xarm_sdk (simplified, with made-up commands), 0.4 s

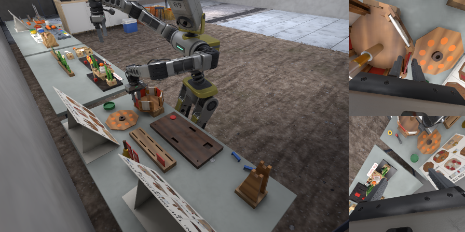R 510 -210 472, 0 0 -100, 34 94 0, 110. L 415 -27 111, 0 -1 -100, 97 25 0, 26. Base. Camera 623 1008 800, -33 -70 -63, -90 43 -1
right.set_servo_cartesian([509.6, -209.6, 472.1, 179.9, -0.1, 159.9])
right.set_gripper_position(850)
left.set_servo_cartesian([414.8, -26.9, 110.9, 179.9, 0.8, 104.3])
left.set_gripper_position(200)
base.move(0.0, 0.0, 0.0)

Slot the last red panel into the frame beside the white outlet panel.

left.set_servo_cartesian([416.4, -4.5, 157.0, 179.9, 0.8, 104.3])
